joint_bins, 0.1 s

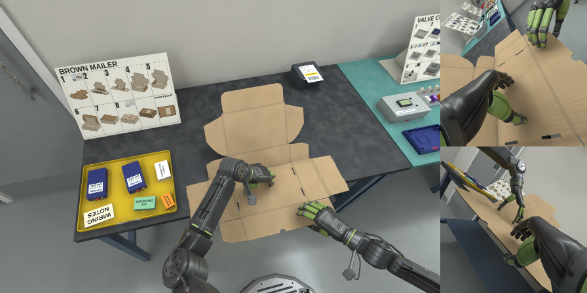R joints -14 38 -34 124 -15 -19 38, 368 -82 9, 50 33 -80, 66 45 60, 45, tips 15 16 124, 21 76 125, 4 77 125, -13 78 121, -27 80 109. L joints 50 23 -54 78 75 -70 -44, 510 45 25, -1 1 -100, -15 99 1, 85, tips 15 3 125, 21 -97 126, 4 -97 126, -13 -97 122, -28 -97 106. Torso joints 462. Base. Camera 198 252 848, 53 -11 -84, -22 -97 -1

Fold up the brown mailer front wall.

128 128 128 128 128 128 128 120 128 128 128 128 128 128 128 128 128 128 128 128 128 128 128 128 128 128 128 128 128 128 224 128 128 128 128 128 128 128 128 128 128 128 128 128 128 128 128 128 128 128
